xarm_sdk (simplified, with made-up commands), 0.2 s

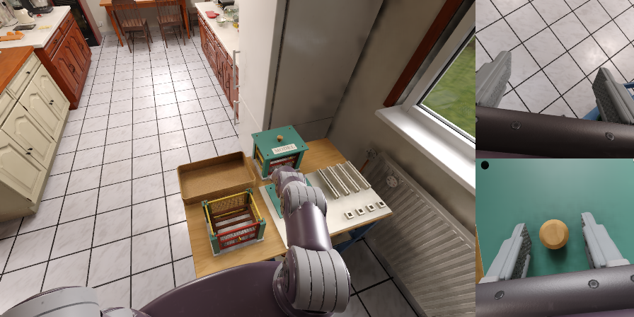R 495 -482 822, 0 -54 -84, -100 -1 0, 59. L 133 437 1121, 47 49 -73, 72 -69 0, 94. Base. Camera 16 -23 1778, 63 -19 -75, -29 -96 0
right.set_servo_cartesian([494.5, -482.4, 822.2, 179.8, -33.0, -89.2])
right.set_gripper_position(532)
left.set_servo_cartesian([132.7, 437.4, 1121.0, -179.9, -42.9, 46.1])
left.set_gripper_position(850)
base.move(0.0, 0.0, 0.0)

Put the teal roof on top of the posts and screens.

right.set_servo_cartesian([494.5, -482.3, 822.3, 179.7, -33.0, -89.2])
right.set_gripper_position(224)
left.set_servo_cartesian([132.8, 437.3, 1121.0, -179.9, -42.9, 46.1])
